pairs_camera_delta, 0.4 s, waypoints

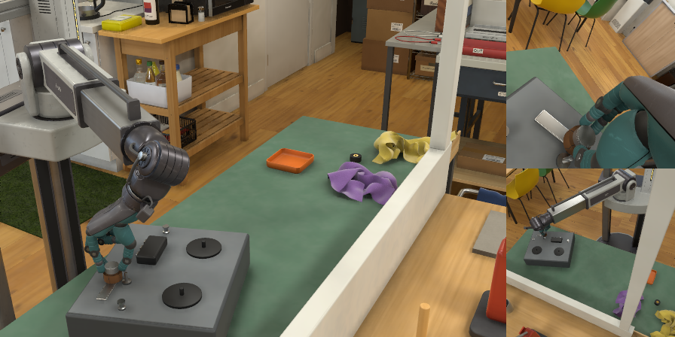R -260 177 1163, 3 91 42, -99 -2 11, 22, tips 15 30 122, 24 67 123, 6 66 123, -9 32 79, -19 32 71. Base. Camera 777, -1 -90 -43

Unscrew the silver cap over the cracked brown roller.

position x=+0 y=+0 z=+0 rotation rx=+0.9 ry=+8.1 rz=+4.4 grip=-17 thumb thumb_x=+1 thumb_y=+11 thumb_z=-4 index index_x=-1 index_y=-7 index_z=-2 middle middle_x=+0 middle_y=-5 middle_z=-2 ring ring_x=+0 ring_y=-1 ring_z=-4 little little_x=+2 little_y=+0 little_z=-3 | base forward=+0 left=+0 turn_left=+0.0
